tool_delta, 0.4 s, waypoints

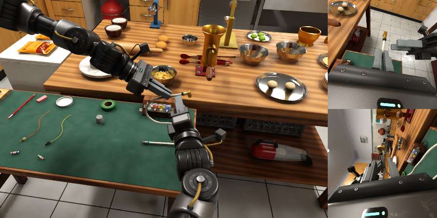R 57 446 540, -9 -5 100, 33 94 7, 30. L 18 443 588, 84 53 -10, -13 1 -99, 6. Camera 683, 1 65 76, 100 -2 0

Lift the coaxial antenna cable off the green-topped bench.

R500499499 L499500500500500500494
